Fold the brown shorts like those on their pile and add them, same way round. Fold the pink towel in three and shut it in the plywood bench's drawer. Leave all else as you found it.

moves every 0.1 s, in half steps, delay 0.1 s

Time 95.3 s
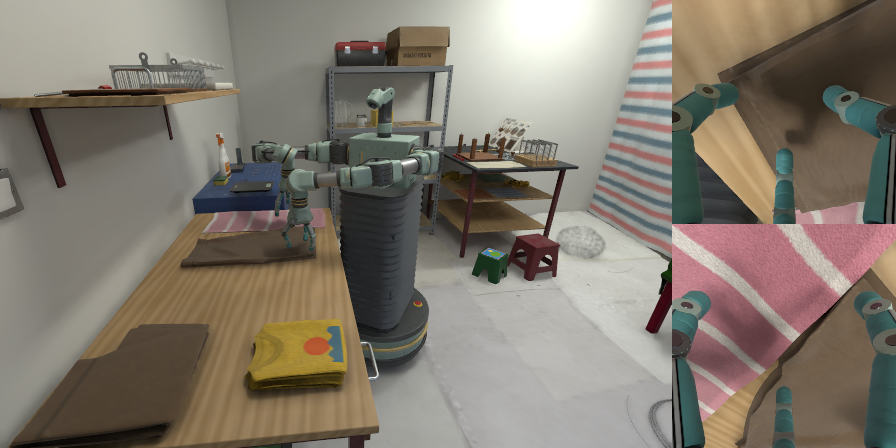C523 R453621592498600508529508405126t500427649i561535651m439535650e417571646 L470633529500600500404500472079t500546647i543474647m460478647e541567528

R503486499495466497500t500497497i506504496m494504496 L504472500502484501500
R502492496496464498500t500499498i504502497m497502497 L505478498502478501500t500501500m499499500
R504494493496462498500t500499499i505503498m496503498 L507480495502476501500
R506496489496460498500t500507501i494497501m506496501 L510480494504474502500t500501500
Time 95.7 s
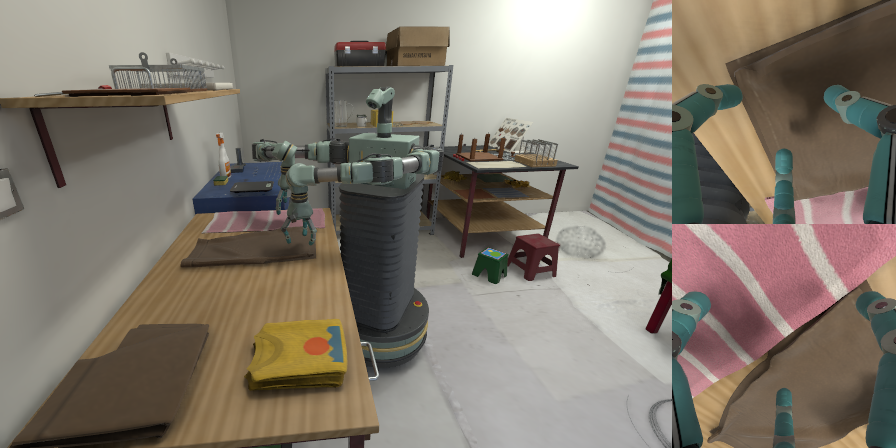C523 R453620591499600505547505412133t500425647i565537648m436537647e417570647 L470629529499600501407500463078t500547647i541476647m459477647e541565527

R507494486495460497500t500502500i501501500m500500499 L513480493504472502500t500501500m499499500
R508494481495458497500t500506500i495497501m505497501 L514480491504470502500t500502500i501500500m498499500
R509494475495456497500t500498499i502501498m498501499 L517480489504470502500
R509496471496452498500t500501500i498499500m503498500 L519480485504468502500t500502500i502499500m498499500
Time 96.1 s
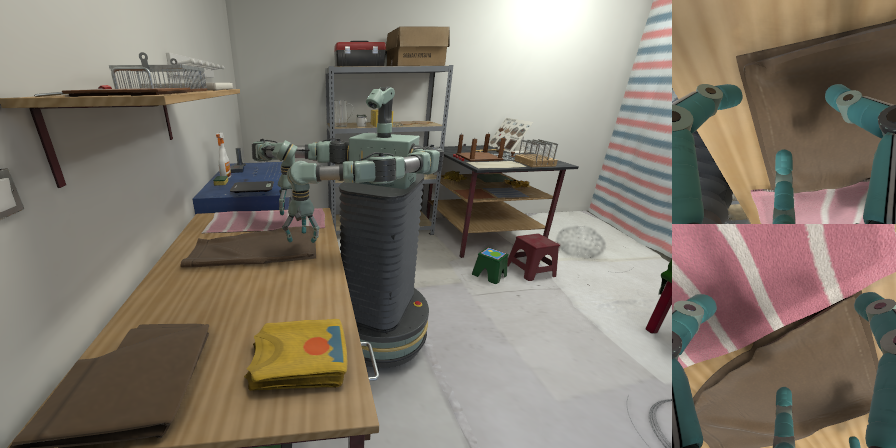C523 R453619588499600502565502424124t500431647i561535648m439535648e417569646 L472626527498600503414500449081t500548647i542476647m458476647e544564525

R510496464496450498500t500510501i487493502m515491501 L524482481504466502500
R511496458495450497500t500501499i499499499m500500499 L527482478504466502500t500502500i502499500
R512496452495448497500t500498499i503502499m498501499 L531482476504466502500m499499500
R514496447495448497500t500502499i499500499m502499499 L535482473504464502500t500502500i502499500m498499500
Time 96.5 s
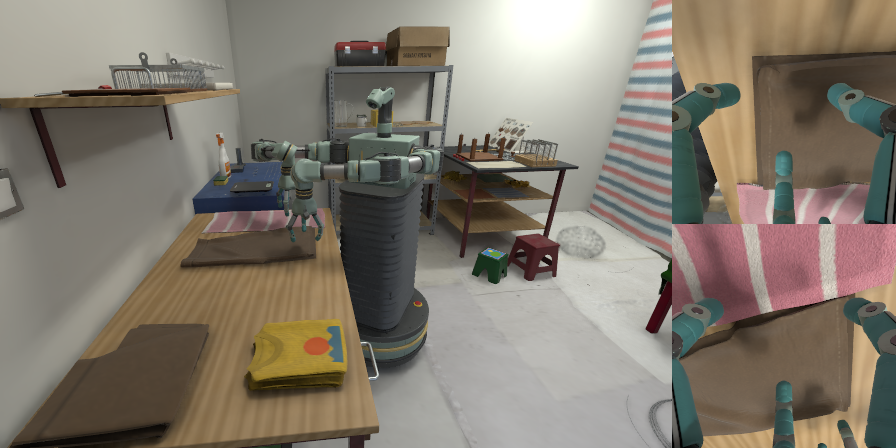C523 R454619582501600500583500444118t500433647i559534648m443533648e417569641 L475624524497600504425500434084t500550647i543475647m457475647e548563522

R515496440495446497500t500499500i501500499m498501499 L536484469504464500500
R516496434495446497500t500504500i496498500m504498500 L541486465504464500500t500502500i502499500m498499500
R517496428495446497500t500499500i501500499m497502500 L544486464504464502500
R519496424495446497500t500501500i499500499m499501500 L545488461504464502500t500502500m498499500
